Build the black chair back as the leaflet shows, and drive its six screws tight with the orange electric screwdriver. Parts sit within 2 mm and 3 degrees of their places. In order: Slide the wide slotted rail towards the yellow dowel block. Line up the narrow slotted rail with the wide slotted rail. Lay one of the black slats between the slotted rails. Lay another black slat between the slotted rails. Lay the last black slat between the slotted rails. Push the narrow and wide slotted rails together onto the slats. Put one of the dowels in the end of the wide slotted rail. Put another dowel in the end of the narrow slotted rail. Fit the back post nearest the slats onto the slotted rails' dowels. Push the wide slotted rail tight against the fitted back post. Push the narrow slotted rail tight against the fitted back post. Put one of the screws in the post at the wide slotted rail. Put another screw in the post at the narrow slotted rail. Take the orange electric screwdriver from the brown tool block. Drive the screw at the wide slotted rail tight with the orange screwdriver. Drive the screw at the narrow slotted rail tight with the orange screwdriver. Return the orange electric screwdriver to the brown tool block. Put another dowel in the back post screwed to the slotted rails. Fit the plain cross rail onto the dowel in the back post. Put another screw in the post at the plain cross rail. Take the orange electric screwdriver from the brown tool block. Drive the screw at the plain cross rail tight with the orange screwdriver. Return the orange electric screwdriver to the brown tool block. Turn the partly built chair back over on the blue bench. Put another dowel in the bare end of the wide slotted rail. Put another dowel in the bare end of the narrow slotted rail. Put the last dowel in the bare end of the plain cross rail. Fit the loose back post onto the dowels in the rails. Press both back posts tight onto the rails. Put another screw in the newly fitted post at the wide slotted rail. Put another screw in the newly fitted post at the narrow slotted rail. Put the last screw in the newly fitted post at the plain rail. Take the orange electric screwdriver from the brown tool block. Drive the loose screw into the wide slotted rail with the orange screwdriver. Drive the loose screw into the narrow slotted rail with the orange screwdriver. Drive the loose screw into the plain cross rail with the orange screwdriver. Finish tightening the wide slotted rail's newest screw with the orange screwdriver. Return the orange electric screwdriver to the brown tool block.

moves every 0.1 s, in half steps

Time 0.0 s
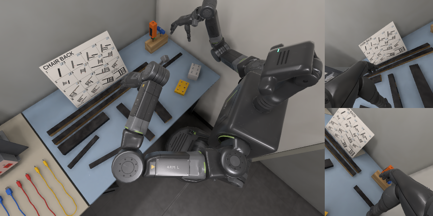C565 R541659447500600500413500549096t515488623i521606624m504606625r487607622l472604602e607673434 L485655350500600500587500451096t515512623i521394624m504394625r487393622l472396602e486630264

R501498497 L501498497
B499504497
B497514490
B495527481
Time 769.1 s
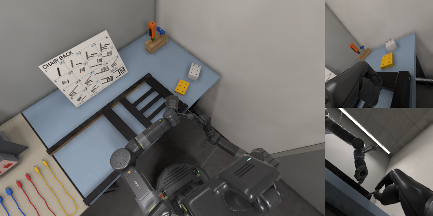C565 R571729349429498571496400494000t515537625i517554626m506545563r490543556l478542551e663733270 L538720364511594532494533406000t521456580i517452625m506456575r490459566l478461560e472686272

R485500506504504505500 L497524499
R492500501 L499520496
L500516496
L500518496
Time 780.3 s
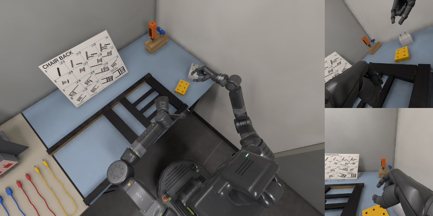C565 R561687395426567503465458584011t515528625i515566626m506543574r490540566l479539559e644721333 L519716360505594533511533406000t521456580i517452625m506456575r490459566l478461560e471683257

B501490536
B501496517
hold
hold
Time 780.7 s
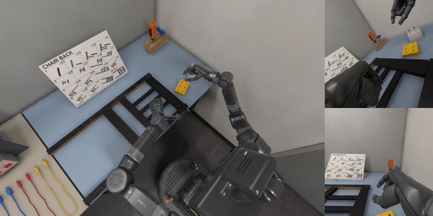C565 R552687394426567498459458581011t515528625i515566626m506543574r490540566l479539559e639721339 L513715357503594534518533407000t521456580i517452625m506456575r490459566l478461560e471683251

hold
hold
R510504520501498491500 L492496480500504500500
R519510542503496480500 L482494455500508500500
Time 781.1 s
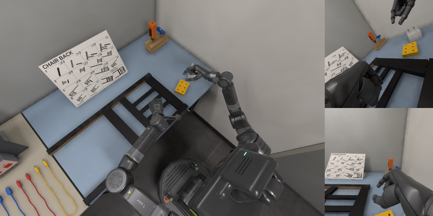C565 R553688396427569498458459581011t515528625i515566626m506543574r490540566l479539559e639720339 L512715356503594534517533407000t521456580i517452625m506456575r490459566l478461560e470683250

R526512561505494470500 L469494433500512500500
R530516570506494465500 L466494419500516500500
R532518575505494464500 L463492412500518500500e456480406
R533520577504494462500 L463492412499518498500e462474403
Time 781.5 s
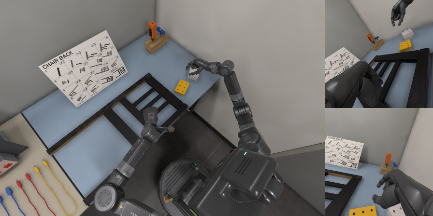C565 R559692410446584497446468578011t515528625i515566626m506543574r490540566l479539559e642707349 L505714340506594533507533406000t521456580i517452625m506456575r490459566l478461560e461681233

R533520577506494461500 L463492413499518498500e468472403
R533520577507494463500 L466492419499518498500
R531520578507494463500 L473494438500514500500
R531520578507494463500 L481496458500508500500
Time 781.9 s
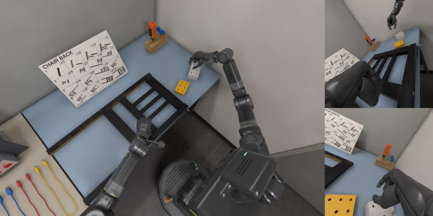C565 R568697428471596497435482574011t515528625i515566626m506543574r490540566l479539559e637695357 L498713324511594532496533406000t521456580i517452625m506456575r490459566l478461560e456676215

R530522576505496464500 L492496480
R531522572505496464500
R522516556505496470500
R515510537505496481500
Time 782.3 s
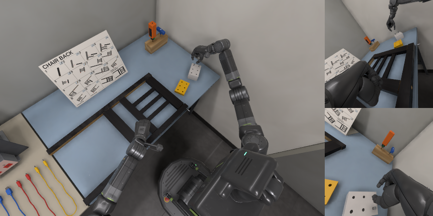C565 R575703443495600498429498571011t515528625i515566626m506543574r490540566l479539559e626685363 L497713322511594532495533406000t521456580i517452625m506456575r490459566l478461560e456676212

R507502517504498490500
R501498504
hold
hold
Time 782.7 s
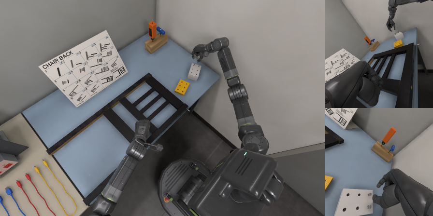C565 R576703445500600500429500570011t515528625i515566626m506543574r490540566l479539559e624683364 L497713322511594532495533406000t521456580i517452625m506456575r490459566l478461560e456676212

hold
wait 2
R497496499
hold
R499496496
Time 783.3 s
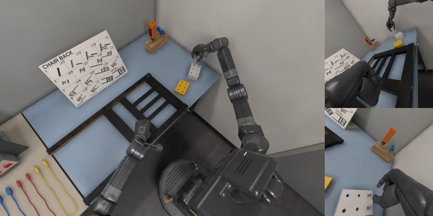C565 R576703446500600500429500570011t515528625i515566626m506543574r490540566l479539559e624683364 L497713322511594532495533406000t521456580i517452625m506456575r490459566l478461560e456676212

R500496496
hold
R501506497
R501526497
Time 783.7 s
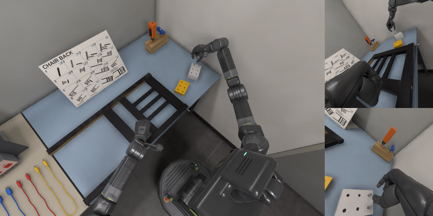C565 R576705445500600500429500570011t515528625i515566626m506543574r490540566l479539559e624683364 L497713322511594532495533406000t521456580i517452625m506456575r490459566l478461560e456676212

R503542497
R503544497
R503538497
R501530497
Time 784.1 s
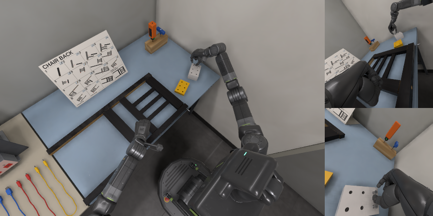C565 R577714445500600500429500570011t515528625i515566626m506543574r490540566l479539559e626688362 L497713322511594532495533406000t521456580i517452625m506456575r490459566l478461560e456676212

R499518498
hold
hold
R500500496
R500502494
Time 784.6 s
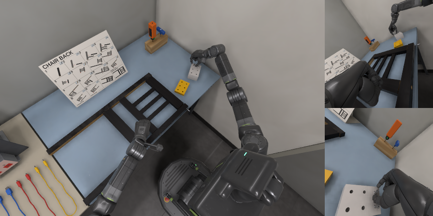C565 R576716445500600500429500570011t514528625i515566626m506543574r490540566l479539559e626689362 L497713322511594532495533406000t521456580i517452625m506456575r490459566l478461560e456676212

hold
R500502496t501499500
Rt502503500i500496500
Rt501505500i500494500
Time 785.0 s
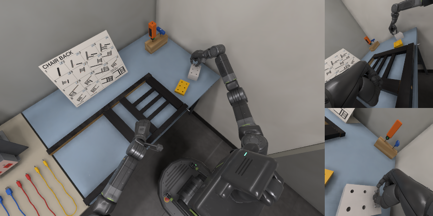C565 R577716445500600500429500570009t514530624i515564626m506543574r490540566l479539559e626689362 L497713322511594532495533406000t521456580i517452625m506456575r490459566l478461560e456676212

Ri500493500
Rt501505500i501492500
Rt500505500i501491499
Rt500505500i501490499
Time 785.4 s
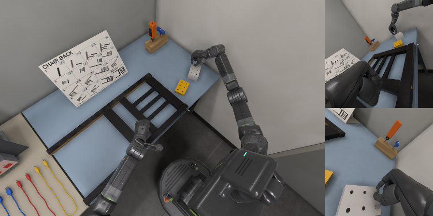C565 R576715445499600501429499570002t515535625i515560627m506543574r490540566l479539559e626689362 L497713322511594532495533406000t521456580i517452625m506456575r490459566l478461560e456676212

Rt500501499i501492498
Rt501505498i502490497m500500499r500500499l500500499
Rt501508497i502488495m500500497r500500497l501500497
Ri501494497
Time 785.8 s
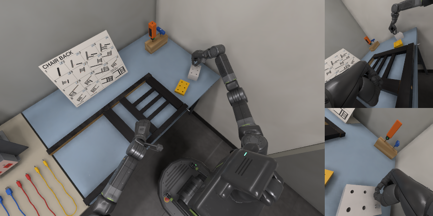C565 R576716445500600500429499570000t515536624i516553626m506543572r490540564l479539557e626689362 L497713322511594532495533406000t521456580i517452625m506456575r490459566l478461560e456676212

Rm500500497r500500497
Rt501510497i501492497m500500497r500500497l501501498
Rm500500497l501501498
Rt502509498m500500497r500500497l500500498
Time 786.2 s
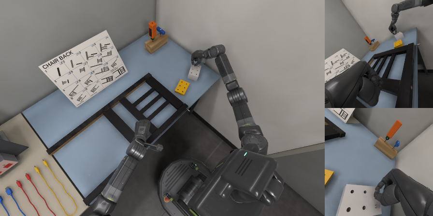C565 R576716445499600500429499570000t514537624i516554626m506543568r490540561l480540555e626689362 L497713322511594532495533406000t521456580i517452625m506456575r490459566l478461560e456676212

Ri502491497m500500497r500500497l500500498e488510498
Re480516497
Rm500500497r500501497l500501498e475518497
Re473518496
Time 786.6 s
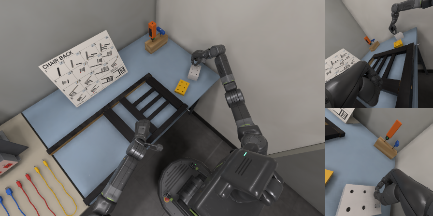C565 R576716445499600500429499570000t515537624i517554626m506544566r491540558l479540553e623691362 L497713322511594532495533406000t521456580i517452625m506456575r490459566l478461560e455676212

R501498497e473514496 L499502498
R501488497m500501498r499501499l500501499e481504501 L499512498
R501476497e491492504 L501520497
R499466496 L501514497
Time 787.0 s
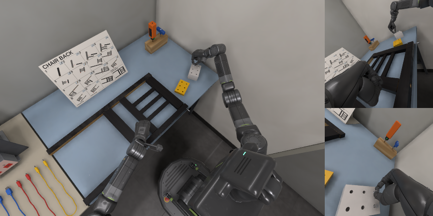C565 R577713445500600500429500570000t515538624i517554626m506545563r490542557l478541551e619693362 L497716322511594532495533406000t521456580i517452625m506456575r490459566l478461560e456677212

R500464496r500501499
R501464497
R501466497
R499466498
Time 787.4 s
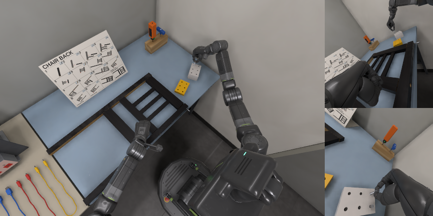C565 R577706445500600500429500570000t515538624i517554626m506545563r490542556l478541551e619689363 L497716322511594532495533406000t521456580i517452625m506456575r490459566l478461560e456678212

R499464496
R497446488501500504500
R495436476506500509500
R486454454512500519500
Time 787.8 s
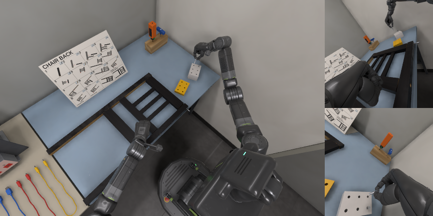C565 R575696442495600503429494570000t515538624i517554626m506545563r490542556l478541551e619687363 L497716322511594532495533406000t521456580i517452625m506456575r490459566l478461560e456678212

R480484435517500528500
R479502425518500534500
R477506421518500534500
R475506420518500534500
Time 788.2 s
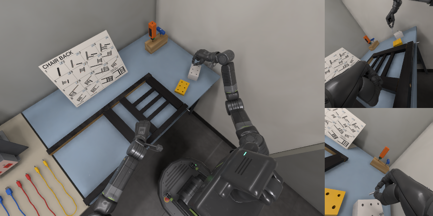C565 R569696428473595517433469568000t515538624i517554626m506545563r490542556l478541551e628705354 L497716322511594532495533406000t521456580i517452625m506456575r490459566l478461560e456678212

R473506422518500534500
R474506424518500534500
R476508423520500533500
R476508423520500533500e486582411
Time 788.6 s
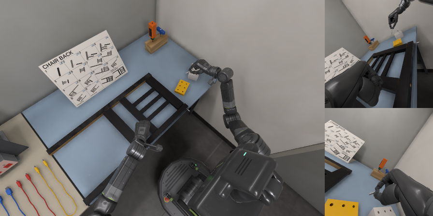C565 R563697412452582530444444561000t515538624i517554626m506545563r490542556l478541551e630723339 L497716322511594532495533406000t521456580i517452625m506456575r490459566l478461560e456678212

R476508423520498533500e479576405
R475506426520498533500
R474508424518500534500
R474508424518500534500
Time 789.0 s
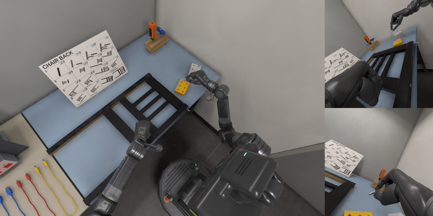C565 R557698397434563540460425552000t515538624i517554626m506545563r490542556l478541551e626738318 L497716322511594532495533406000t521456580i517452625m506456575r490459566l478461560e456678212

R475508426520500533500
R475508426520500533500e509528398
R473508427520500533500
R473508427520498533500
